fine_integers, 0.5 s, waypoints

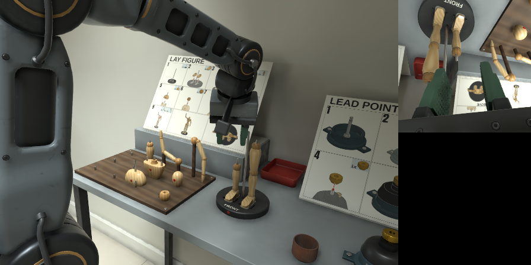R 473 4 188, 28 19 -94, -58 82 -1, 40. Base. Camera -28 -338 387, 72 63 -31, 67 -75 3
47343,432,18777,-8545,26701,1388,4029,0,0,0

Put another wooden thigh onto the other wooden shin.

46952,19238,13561,-2717,27778,443,4029,-2,1,-2
